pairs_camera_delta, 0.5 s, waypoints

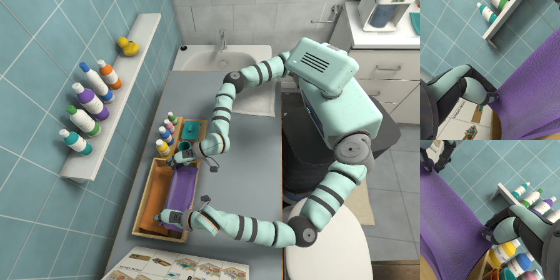R -135 105 868, -43 52 74, -89 -10 -45, 3, tips 13 34 103, 17 48 106, 3 51 104. L -162 271 777, -44 40 81, 89 29 34, 3, tips 12 -29 104, 14 -42 105, 4 -47 105. Base. Camera 1693, -11 -49 -86

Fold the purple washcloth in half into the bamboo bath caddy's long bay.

R: position x=-27 y=+7 z=+21 rotation rx=-0.7 ry=-1.3 rz=+0.5 grip=-3 thumb thumb_x=+1 thumb_y=+8 thumb_z=-3 index index_x=-1 index_y=-11 index_z=-5 middle middle_x=+0 middle_y=-2 middle_z=-1 | L: position x=-28 y=+8 z=+21 rotation rx=+0.2 ry=-1.4 rz=+0.5 grip=-3 thumb thumb_x=+3 thumb_y=-15 thumb_z=-5 index index_x=+2 index_y=+12 index_z=-5 middle middle_x=+0 middle_y=+2 middle_z=-2 | base forward=+0 left=+0 turn_left=+0.0
